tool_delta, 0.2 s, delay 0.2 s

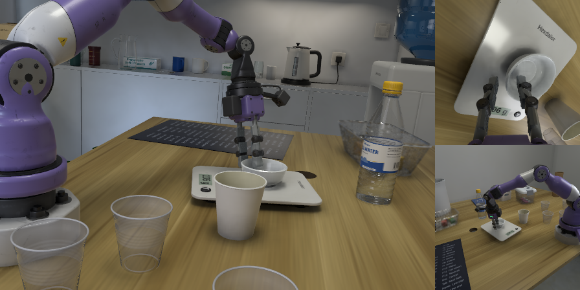R 77 213 754, 16 96 -22, 56 -27 -78, 28. Camera 264, 2 24 97, 100 -7 0

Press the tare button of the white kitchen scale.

R501500489500500500499
